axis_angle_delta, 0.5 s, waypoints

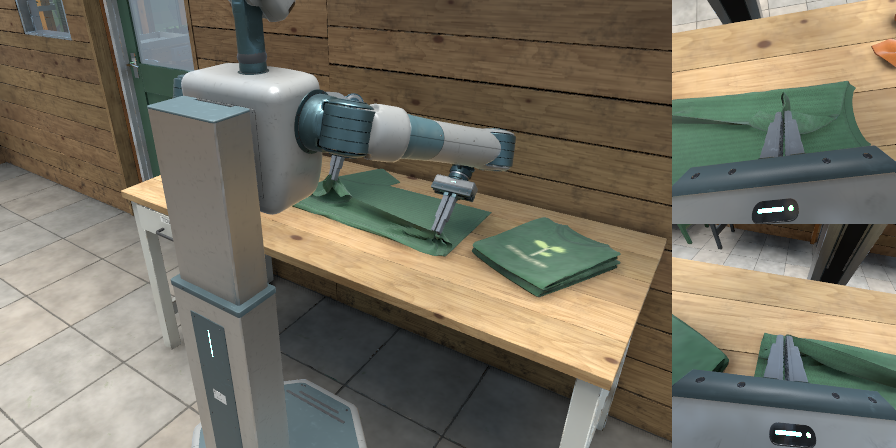R 517 -250 867, -73 0 -68, 0 100 0, 4. L 582 191 915, -47 0 -88, 0 100 1, 5. Base. Camera -791 -862 1648, 70 54 -47, 59 -80 -3

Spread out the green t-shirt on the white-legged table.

right position: -2.8 0.0 1.7; rotation: 0.02 1.00 0.05 2.0; gripper: 0.7
left position: -5.6 0.0 3.8; rotation: -0.08 1.00 -0.01 3.4; gripper: 0.7
base: 0.0 0.0 0.0
